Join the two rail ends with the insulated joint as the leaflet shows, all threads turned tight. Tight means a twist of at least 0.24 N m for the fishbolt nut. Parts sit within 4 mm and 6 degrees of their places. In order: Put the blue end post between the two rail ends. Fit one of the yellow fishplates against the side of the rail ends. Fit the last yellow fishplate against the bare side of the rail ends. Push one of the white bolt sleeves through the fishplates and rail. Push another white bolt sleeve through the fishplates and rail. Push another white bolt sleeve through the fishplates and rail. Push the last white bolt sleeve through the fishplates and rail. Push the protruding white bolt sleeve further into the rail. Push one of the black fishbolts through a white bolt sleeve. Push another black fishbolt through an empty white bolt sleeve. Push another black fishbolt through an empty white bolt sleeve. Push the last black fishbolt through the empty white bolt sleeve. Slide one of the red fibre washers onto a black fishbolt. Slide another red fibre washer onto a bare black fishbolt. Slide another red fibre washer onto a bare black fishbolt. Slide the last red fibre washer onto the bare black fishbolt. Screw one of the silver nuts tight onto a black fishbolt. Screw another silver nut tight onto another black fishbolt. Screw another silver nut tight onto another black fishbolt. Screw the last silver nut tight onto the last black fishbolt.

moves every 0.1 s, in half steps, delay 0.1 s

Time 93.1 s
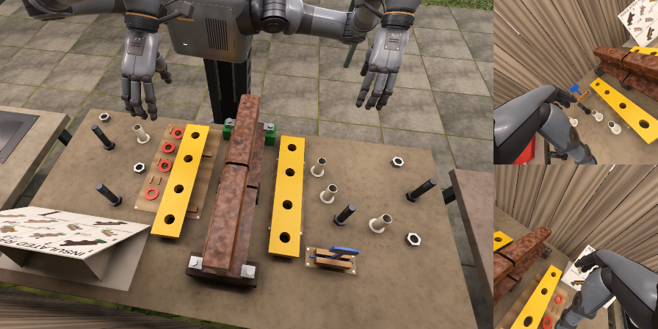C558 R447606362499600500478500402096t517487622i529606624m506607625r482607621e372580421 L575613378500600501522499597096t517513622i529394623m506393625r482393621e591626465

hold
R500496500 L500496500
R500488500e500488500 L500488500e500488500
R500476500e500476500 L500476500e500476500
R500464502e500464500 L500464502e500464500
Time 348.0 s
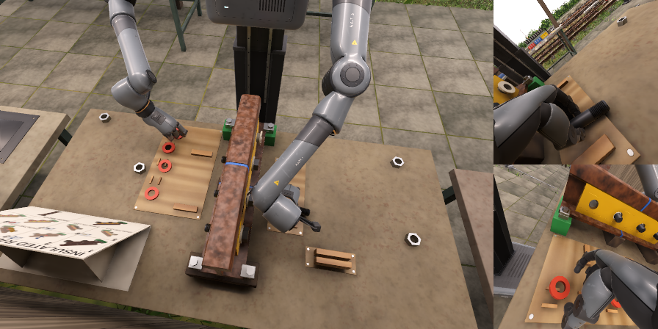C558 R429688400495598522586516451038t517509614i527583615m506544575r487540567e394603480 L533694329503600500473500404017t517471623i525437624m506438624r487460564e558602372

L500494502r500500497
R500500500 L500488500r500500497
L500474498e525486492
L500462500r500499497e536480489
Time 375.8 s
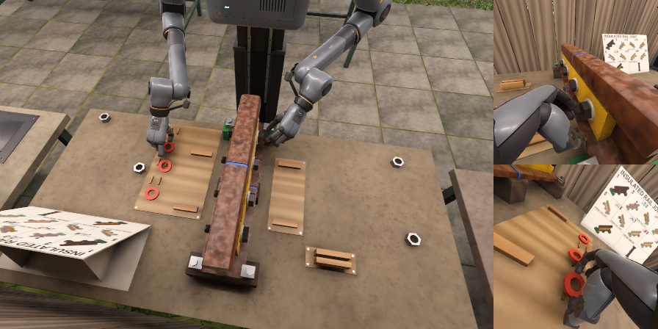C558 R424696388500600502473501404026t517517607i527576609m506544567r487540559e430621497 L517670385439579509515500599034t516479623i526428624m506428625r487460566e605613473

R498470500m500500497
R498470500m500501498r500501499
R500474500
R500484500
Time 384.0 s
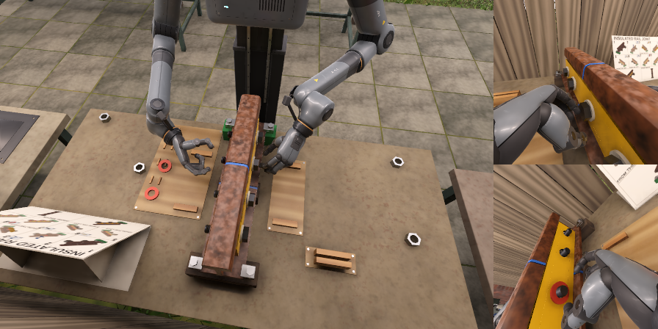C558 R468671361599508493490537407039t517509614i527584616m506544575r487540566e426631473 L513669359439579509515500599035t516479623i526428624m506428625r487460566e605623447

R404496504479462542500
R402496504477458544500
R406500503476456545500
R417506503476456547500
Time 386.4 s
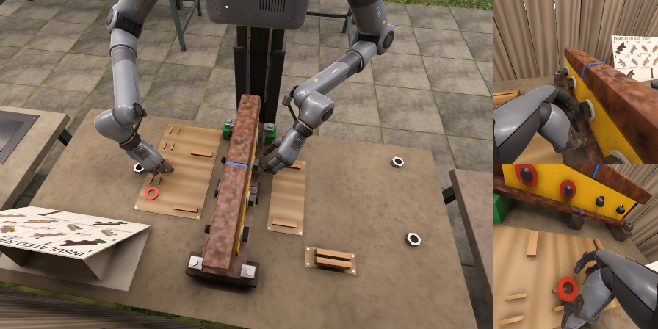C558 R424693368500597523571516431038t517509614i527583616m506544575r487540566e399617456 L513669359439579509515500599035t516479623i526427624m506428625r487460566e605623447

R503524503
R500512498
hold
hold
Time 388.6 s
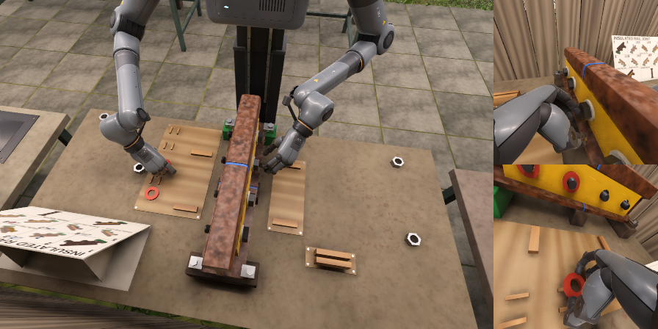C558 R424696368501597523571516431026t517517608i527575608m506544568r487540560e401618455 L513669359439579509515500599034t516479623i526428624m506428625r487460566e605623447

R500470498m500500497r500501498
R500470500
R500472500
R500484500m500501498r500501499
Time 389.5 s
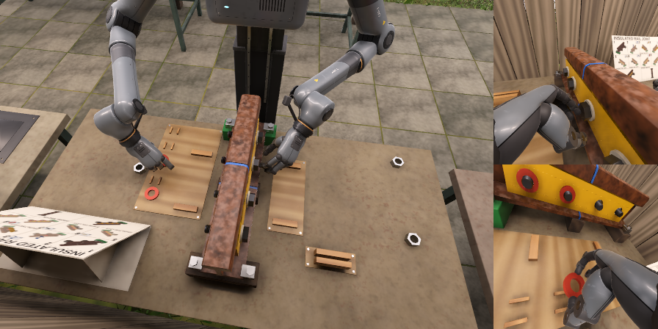C558 R424689368501597523570516431026t517517608i527575608m506545563r486542557e398615457 L513669359439579509515500599034t516479623i526428625m506428625r487460566e605623447

L528488495
L534486494
L532488496
R500500500 L519492497
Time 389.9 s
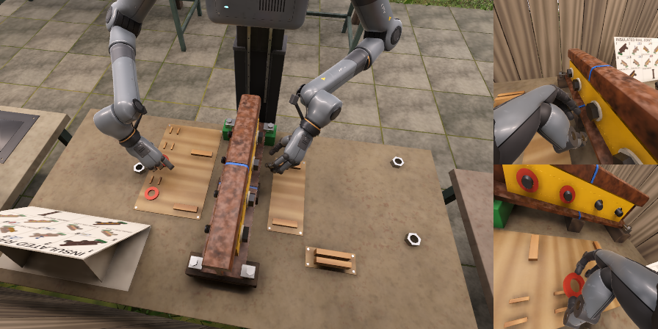C558 R424689368501597523570516431026t517517608i527575608m506545563r486542557e398615457 L520667358439579509515500599035t516479623i526427625m506428625r487460566e610619447

L506496500
hold
L500500500
hold
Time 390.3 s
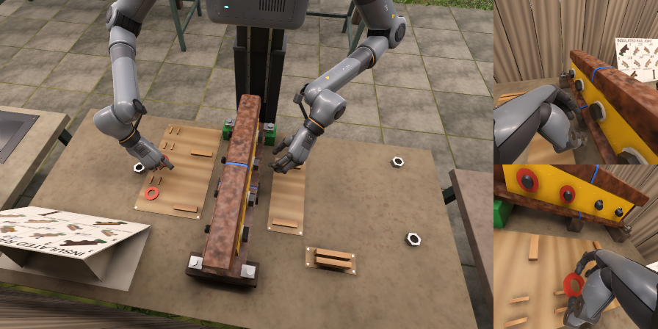C558 R424689368501597523570516431026t517517608i527575608m506545563r486542557e398615457 L521666358439579509515500599035t516479623i526427625m506428625r487460566e611618447

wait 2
L500502498
hold
L500500500
hold
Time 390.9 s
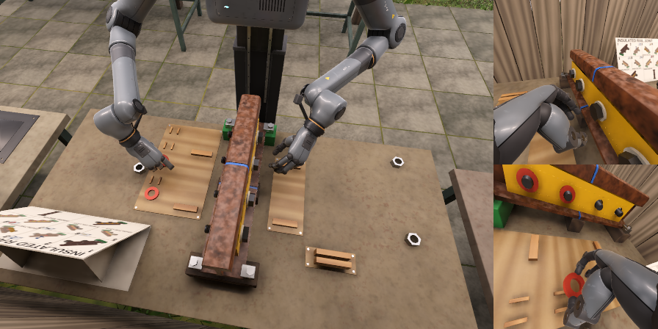C558 R424689368501597523570516431026t517517608i527575608m506545563r486542557e398615457 L521666358439579509515500599035t516479623i526427625m506428625r487460566e611618446

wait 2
R500498500e496502499 L500498500e505504497
Re492508500 Le507510496
Re491516502 Le507518498
Re491522504 Le509524498
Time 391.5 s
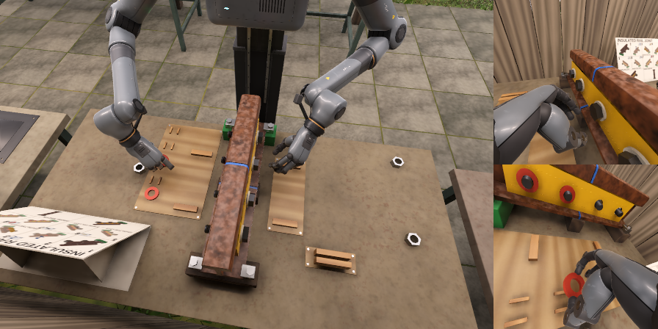C558 R424689368501597523570516431026t517517608i527575608m506545563r486542557e397616457 L521666358439579509515500599035t516479623i526427625m506428625r487460566e612619446

Re491524504 Le509526496
Re491526504 Le510528494
R500498500500498500500e489528503 Le510530494
Re489528501 Le510530494
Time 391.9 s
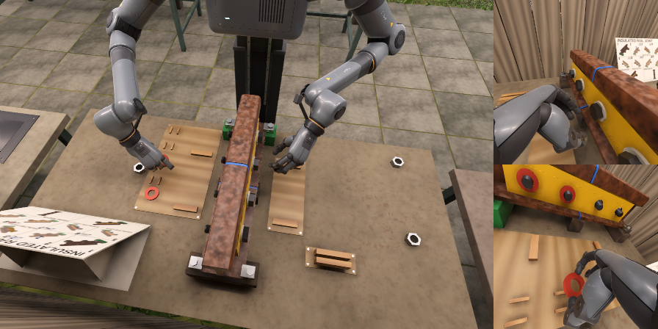C558 R424689368501597523570515431026t517517608i527575608m506545563r486542557e396621458 L521666358439579509515500599035t516479623i526427625m506428625r487460566e613624445

Re491526502 Le510528494
R502500500e494522500 Le508524494
Re494518500 L500502502e505518495
Le503512497
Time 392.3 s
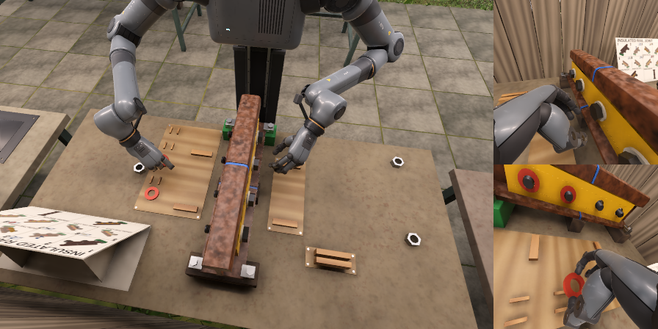C558 R424689368501597523571516431026t517517608i527575608m506545563r486542557e394627459 L521666358439579509515500599035t516479623i526427625m506428625r487460566e615630444

hold
hold
L500500498
R499496496503506495500 L497502487
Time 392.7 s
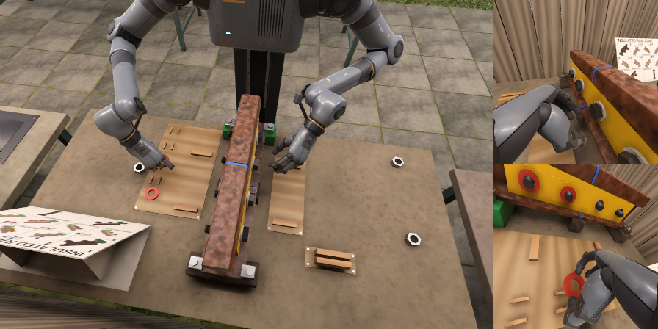C558 R424689368501597523571516431026t517517608i527575608m506545563r486542557e393628459 L521666358439579509515500599035t516479623i526427625m506428625r487460566e616632444

R499490487507512487500 L495502472
R498480477514522477500 L489504446
R496470468519530466500 L484506424
R495466464523536458500 L482506409
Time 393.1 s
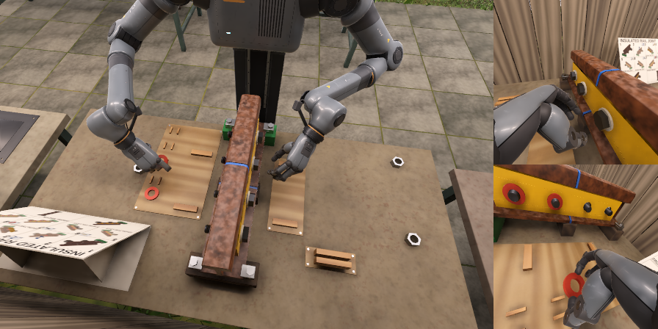C558 R424685365516594529564513424026t517517608i527575608m506545563r486542557e394629456 L519667350439579509516500599035t516479623i526427625m506428625r487460566e614634438

R498466460523540456500 L483506405
R504466460524542455500 L483506421
R512470460524542453500 L483504444
R522474460526542453500t502505499i500496500r500501500 L478506472i500501500
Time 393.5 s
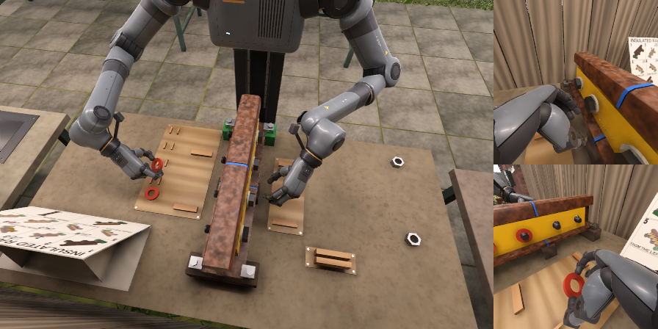C558 R426678356554577534542510410026t517517608i527575608m506545563r486542557e396632450 L515669332439579510516500599035t516479623i526427625m506428625r487460566e609637421

R533478459526544453500 L471510491
R544484458526544453500 L471508499
R556492457524544453500 L477504502
R567496455524542455500 L489500503
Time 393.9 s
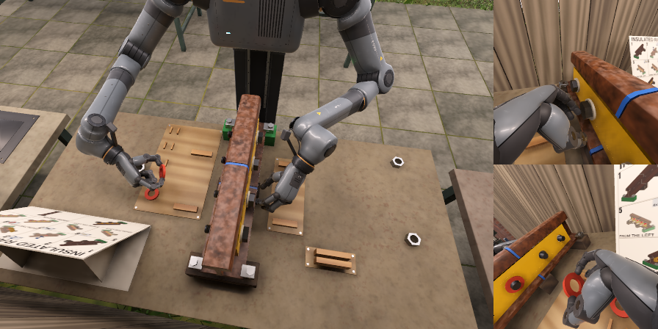C558 R435672346586546524517519403026t518518608i527575609m506545563r486543557e401637447 L510670329439579510516500599034t516479623i526428625m506428625r487460566e603639416

R577500458524540455500 L495500503
R579502458523540456500 Li500499500
R573504463522538460500
R566502469516530469500
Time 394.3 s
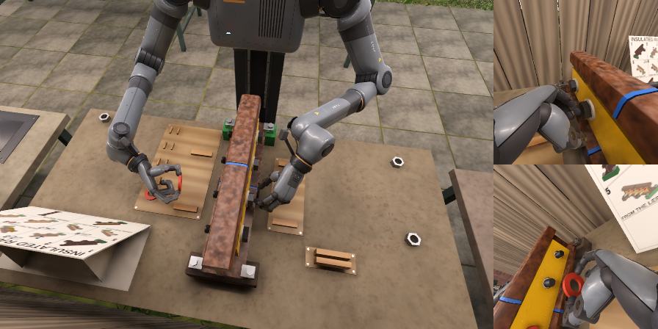C558 R454671335600509498495536407026t518518608i527575609m506545563r486543557e414647449 L509670329439579509515500599034t516479623i526429625m506428625r487460566e602640416

R555502477512522478500
R545506485507512487500 Li500499500
R533508492503506495500
R517504496 Li500498500
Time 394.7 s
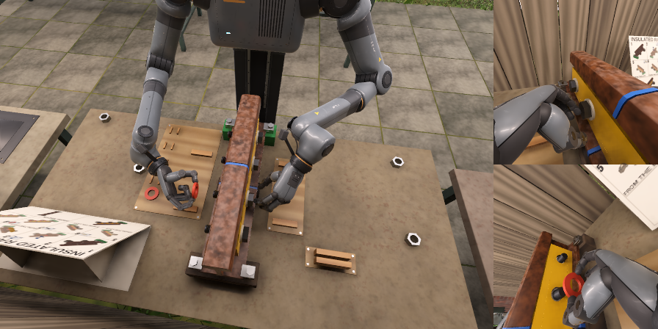C558 R463671331599499488490542410026t518518608i527575609m506545563r486543557e419649449 L509670329439579509515500599034t516479623i526428625m506428625r487460566e602640416

Rt500504499
hold
hold
R513502499500502500500
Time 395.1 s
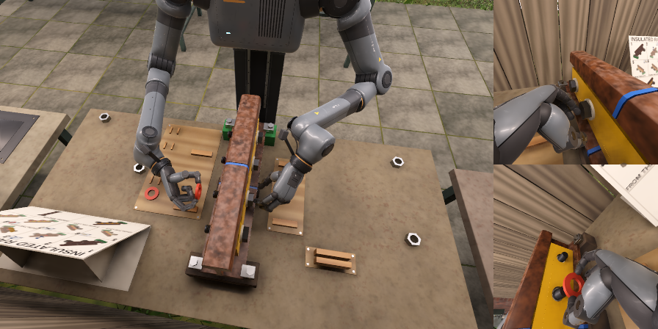C558 R465672331599499487489543410026t518518607i527575609m506545563r486543557e420650449 L509670329439579509515500599034t516479623i526428624m506428625r487460566e602640416

R526502496500504502500
R536500495500506502500
R540498496
R536500497500504500500
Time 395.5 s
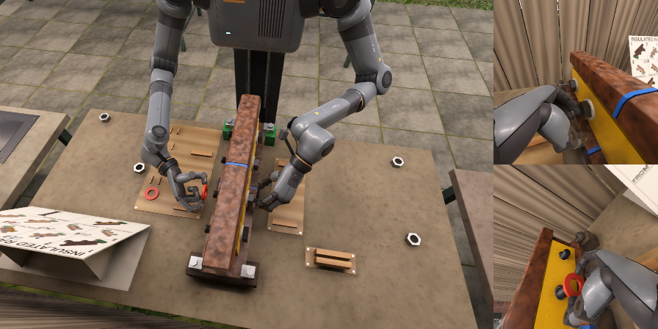C558 R472672330599500484486542411026t517518607i527575609m506545563r486543557e423651450 L509670329439579509515500599034t516479623i526428624m506428625r487460566e602640416

R526500496500502500500
R517500496
R511500497
hold
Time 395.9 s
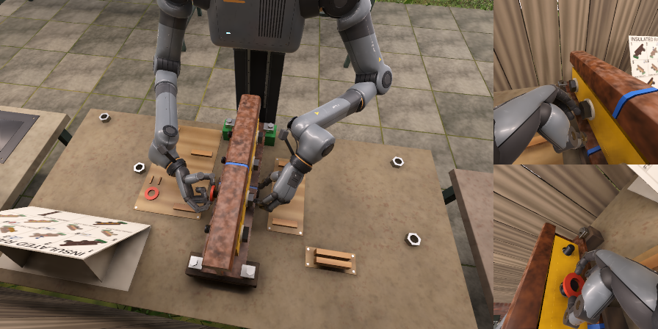C558 R476672329599500484485542411026t517518607i527575609m506545563r486543557e424652449 L509670329439579509515500599034t516479623i526428624m506428625r487460566e602640416

Li500498501
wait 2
R504500501
R508500500
R511500499
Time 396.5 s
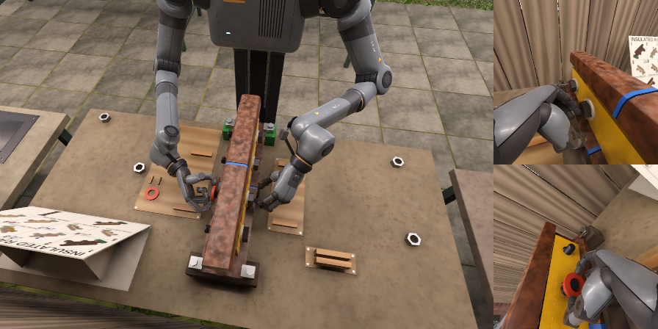C558 R477672329599500484485542411026t517518607i527575609m506545563r486543557e425652449 L509670329439579509515500599034t516479623i526428625m506428625r487460566e602640416

R513500497
R515500498
R515500498 Li500498500
R513500499
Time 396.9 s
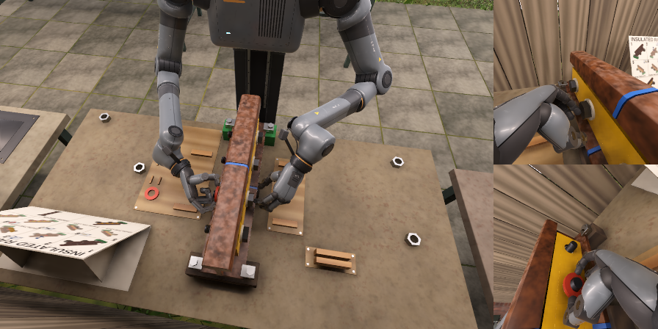C558 R480672329599500484485542411026t517518607i527575609m506545563r486543557e426652449 L509670329439579509515500599034t516479623i526428625m506428625r487460566e602640416

R509500498
R504500499
hold
hold
